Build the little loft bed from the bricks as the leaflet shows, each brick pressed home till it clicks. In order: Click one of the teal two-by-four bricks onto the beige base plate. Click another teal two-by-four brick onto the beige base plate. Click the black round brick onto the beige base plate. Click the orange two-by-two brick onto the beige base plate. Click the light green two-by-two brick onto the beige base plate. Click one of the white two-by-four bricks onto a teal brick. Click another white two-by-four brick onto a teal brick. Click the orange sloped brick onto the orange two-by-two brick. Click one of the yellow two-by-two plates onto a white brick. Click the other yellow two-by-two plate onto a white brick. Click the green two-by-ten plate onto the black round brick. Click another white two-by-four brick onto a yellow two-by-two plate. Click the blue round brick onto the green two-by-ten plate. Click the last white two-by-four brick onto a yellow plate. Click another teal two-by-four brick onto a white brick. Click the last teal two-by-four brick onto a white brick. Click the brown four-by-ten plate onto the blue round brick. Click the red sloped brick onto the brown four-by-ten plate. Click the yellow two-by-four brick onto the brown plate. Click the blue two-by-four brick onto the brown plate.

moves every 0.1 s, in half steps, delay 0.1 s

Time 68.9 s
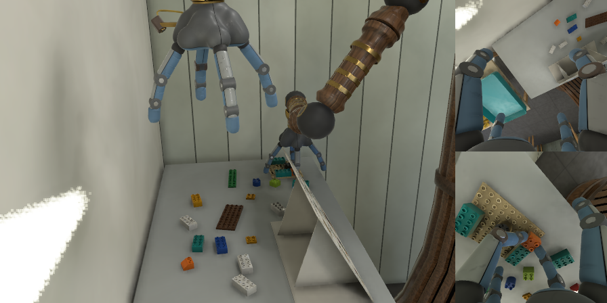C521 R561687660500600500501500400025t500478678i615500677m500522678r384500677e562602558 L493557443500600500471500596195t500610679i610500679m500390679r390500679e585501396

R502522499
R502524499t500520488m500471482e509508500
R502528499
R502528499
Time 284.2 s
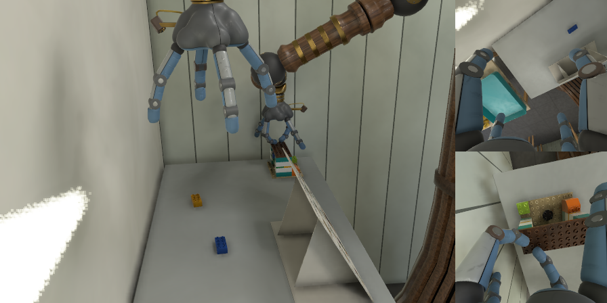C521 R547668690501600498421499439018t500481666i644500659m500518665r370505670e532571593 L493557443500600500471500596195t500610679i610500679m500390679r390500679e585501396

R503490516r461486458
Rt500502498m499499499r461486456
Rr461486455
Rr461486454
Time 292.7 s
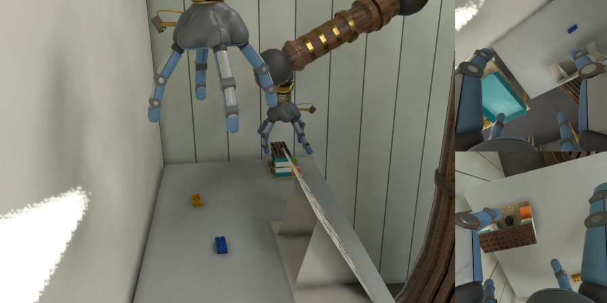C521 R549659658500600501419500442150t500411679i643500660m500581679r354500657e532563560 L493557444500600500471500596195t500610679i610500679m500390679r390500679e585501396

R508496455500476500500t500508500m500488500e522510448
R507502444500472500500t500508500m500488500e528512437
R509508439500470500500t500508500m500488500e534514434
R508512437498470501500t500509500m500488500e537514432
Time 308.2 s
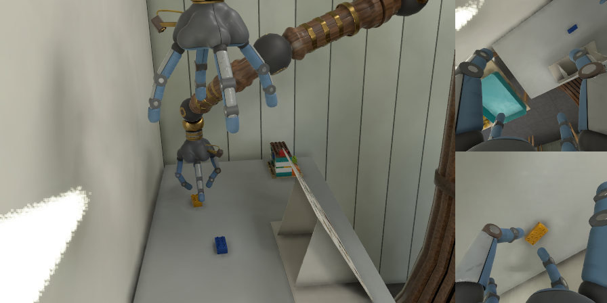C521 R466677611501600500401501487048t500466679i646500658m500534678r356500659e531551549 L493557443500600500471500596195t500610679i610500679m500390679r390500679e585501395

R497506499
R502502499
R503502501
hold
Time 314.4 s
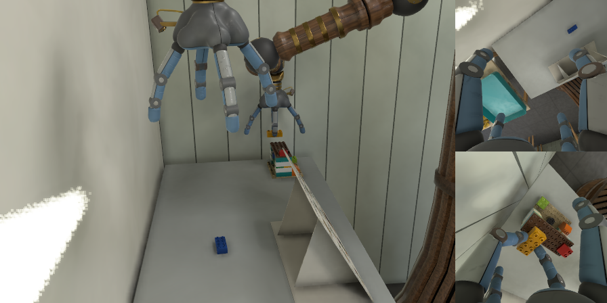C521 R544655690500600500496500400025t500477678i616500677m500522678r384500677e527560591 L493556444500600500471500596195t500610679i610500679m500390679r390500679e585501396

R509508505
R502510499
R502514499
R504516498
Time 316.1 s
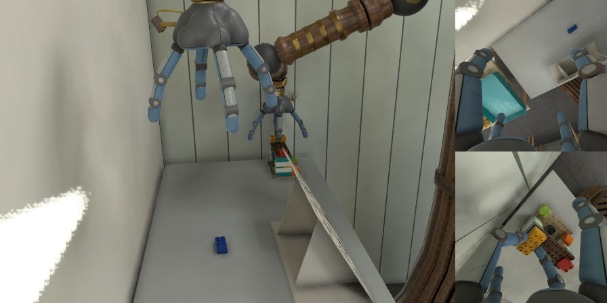C521 R547661692500600500500500400025t500477678i616500677m500522678r384500677e528564594 L493557444500600500471500596195t500610679i610500679m500390679r390500679e585501396

R504506498
R502506499
R502504499
R502502499
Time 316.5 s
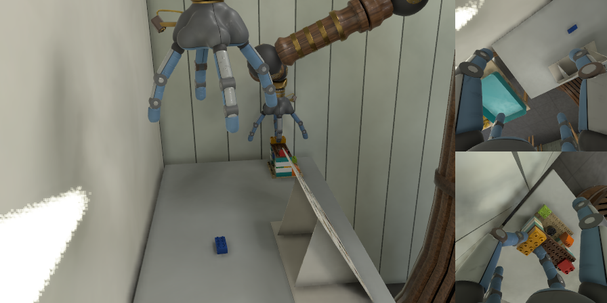C521 R547663692500600500500500400025t500477678i616500677m500522678r384500677e529564595 L493557444500600500471500596195t500610679i610500679m500390679r390500679e585501396

R502502499
R502502499
hold
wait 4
R502508499
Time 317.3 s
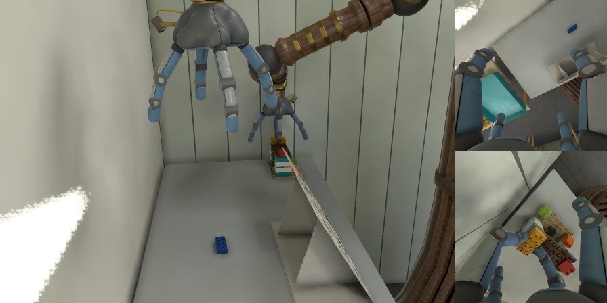C521 R547664692500600500500500400025t500478678i616500677m500522678r384500677e529565595 L493557444500600500471500596195t500610679i610500679m500390679r390500679e585501396

R502514499
R501518497m501472483r501500500
R501526497
R502530499m500472483
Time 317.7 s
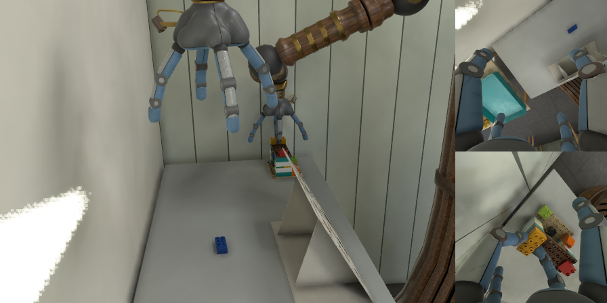C521 R547664692500600500500500400025t500478678i616500677m500522678r384500677e529565595 L493557443500600500471500596195t500610679i610500679m500390679r390500679e585501396

R502528499
R504528498
hold
hold
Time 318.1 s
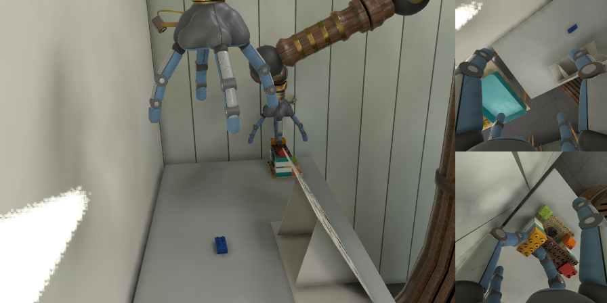C521 R547665692500600501500501400025t500478678i616500677m500522677r385500677e529566595 L493557443500600500471500596195t500610679i610500679m500390679r390500679e585501396

R502514499t500515492m500478489
R502502499t500505498m500492497
R502502499t500500499m500501500
R502500499500498500500t500499500
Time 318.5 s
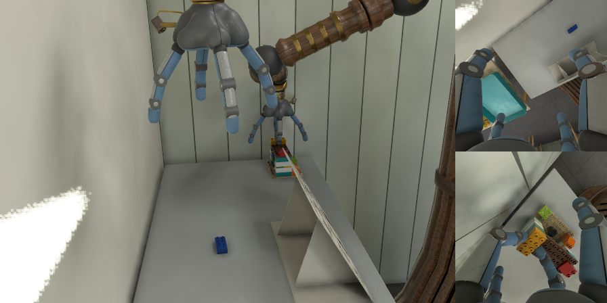C521 R547665692500600500500500400026t500477678i616500677m500523677r385500677e529565595 L493557444500600500471500596195t500610679i610500679m500390679r390500679e585502396

R504494498t500499500m500501500
R504484498t500498500m500502500
R502472499t500494500i505500497m500506500r494500497
R502466499t500493500i517500491m500508501r484500491
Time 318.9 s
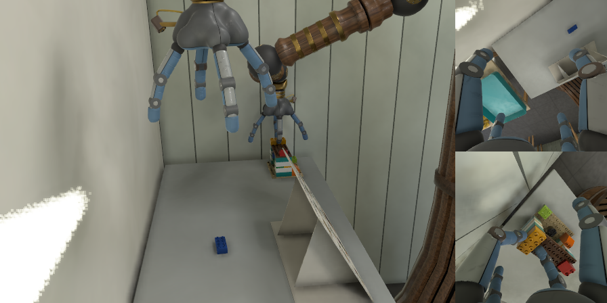C521 R547663692500600500501500400032t500474678i616500677m500525677r385500677e529565594 L493556444500600500471500596195t500610679i610500679m500390679r390500679e585501396

R502472495i520500488m500506501r483500491
R499480489500498500500i519500488r484500490
R491480471500492500500i514500490m500502501r486500490
R482476447500484500500i509500493r488500491
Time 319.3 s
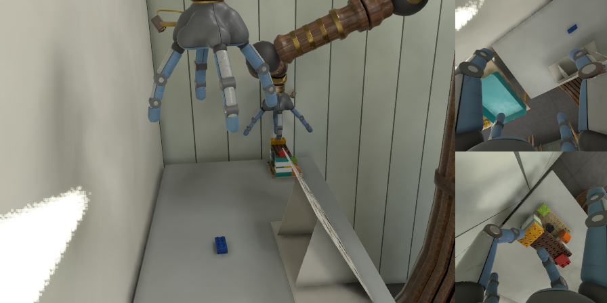C521 R546658691500600500503500400045t500468678i639500664m500532678r365500666e528562593 L493556444500600500471500596195t500610679i610500679m500390679r390500679e585501396

R472478420500476500500i504500496r492500493e501498411
R466484401500472500500r496500497
R465492395500470500500i503500497r498500498
R463498396498468501500
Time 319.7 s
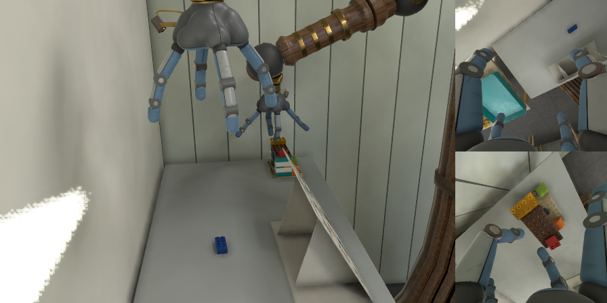C521 R540654672499600501521501402046t500468678i642500662m500533679r355500658e528561575 L493557444500600500471500596195t500610679i610500679m500390679r390500679e585501396

R463504396497468499500
R463506396499468498500i505500496
R461510397500466500500
R461514395498466501500i502500498
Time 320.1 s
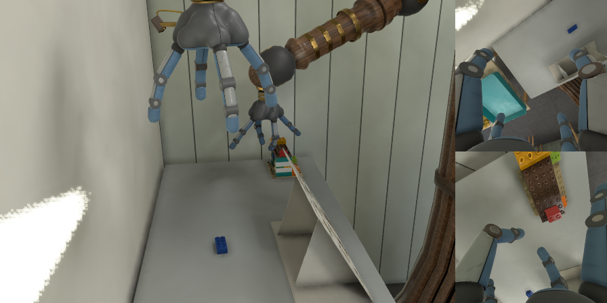C521 R531655649500600501545501411046t500468678i645500658m500533679r354500657e533560551 L493557444500600500471500596195t500610679i610500679m500390679r390500679e585501396

R463514396497468499500e546502413
R463516396498468501500
R461518397498466501500
R462518399498466501500
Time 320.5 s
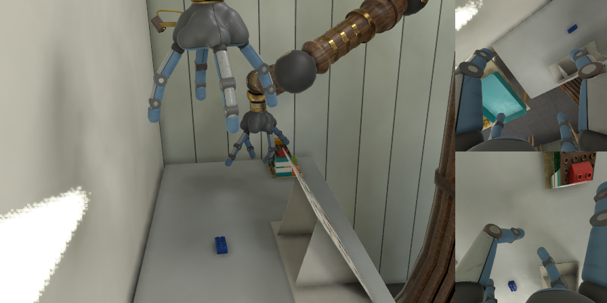C521 R522659626500600500566501425046t500468678i646500658m500533679r354500657e543560531 L493557443500600500471500596195t500610679i610500679m500390679r390500679e585501396

R462518399500468500500
R462520399500468500500
R461520397498466501500
R462518399498466501500
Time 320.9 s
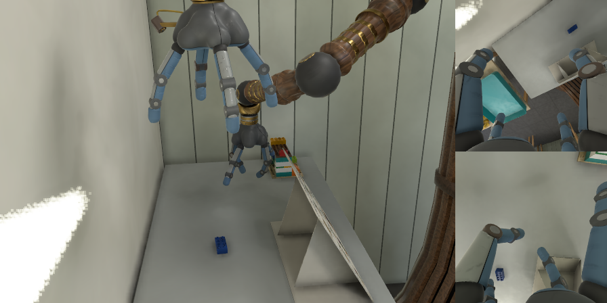C521 R513663603500600500583500445046t500468678i646500658m500533679r354500657e555559516 L493557443500600500471500596195t500610679i610500679m500390679r390500679e585501396

R462518399498468501500
R462518399498468501500e544508467
R462518399500468500500
R462520399500468500500
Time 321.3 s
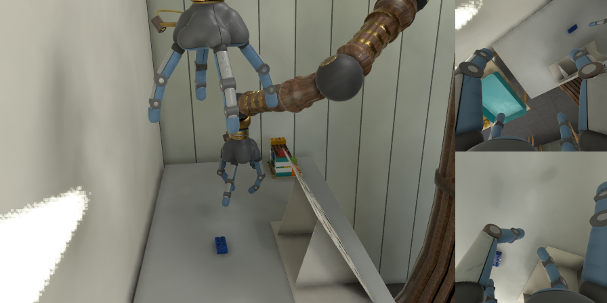C521 R505667580500600500595500467046t500468678i646500658m500533679r354500657e566560506 L493557443500600500471500596195t500610679i610500679m500390679r390500679e585501396

R462520399498468501500
R461520401498468501500
R461520401498468501500
R464522402498470501500
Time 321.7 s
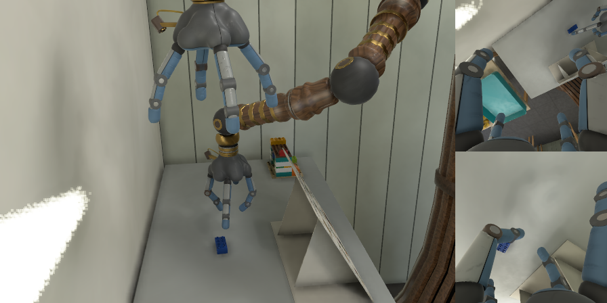C521 R496672557501600500600499492046t500468678i646500658m500533679r354500657e573561501 L493557443500600500471500596195t500610679i610500679m500390679r390500679e585501396

R466526408499472503500
R470528421499476503500
R481520449498484501500
R492510482
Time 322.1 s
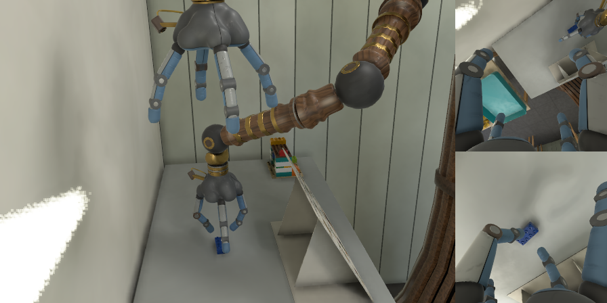C521 R489678537501600500599499512046t500467678i646500658m500533679r354500657e576563500 L493557443500600500471500596195t500610679i610500679m500390679r390500679e585501396

R500504500
R502502504
hold
hold
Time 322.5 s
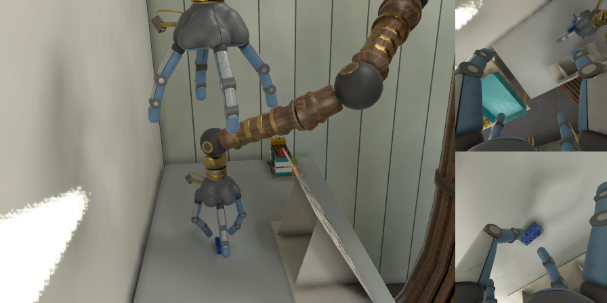C521 R488679536500600500599500513046t500468678i646500658m500533679r354500657e576564501 L493557443500600500471500596195t500610679i610500679m500390679r390500679e585501396

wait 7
R502500504
hold
hold
hold
R501504502
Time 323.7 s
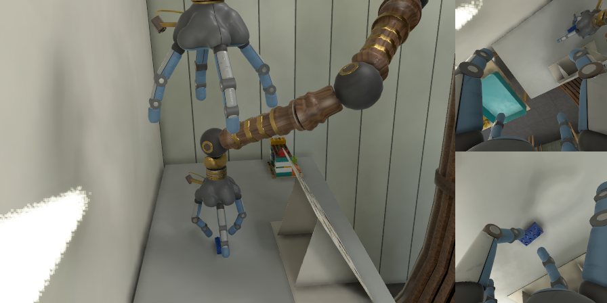C521 R488679536500600500599500513046t500468678i646500658m500533679r354500657e575564501 L493557443500600500471500596195t500610679i610500679m500390679r390500679e585501396

R501512502
R503520501
R503524501498498501500
R503524501
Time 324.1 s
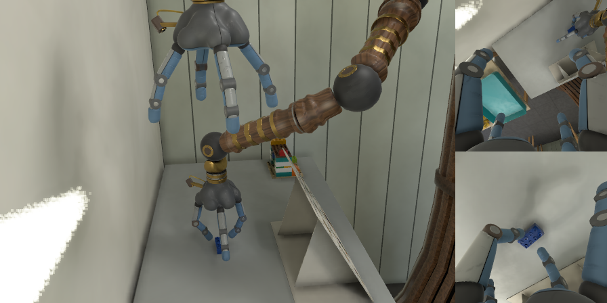C521 R488683536500600500599500513046t500468678i646500658m500533679r354500657e575565502 L493557443500600500471500596195t500610679i610500679m500390679r390500679e585501396

R501522502
R501518502
R502510504
R501504502
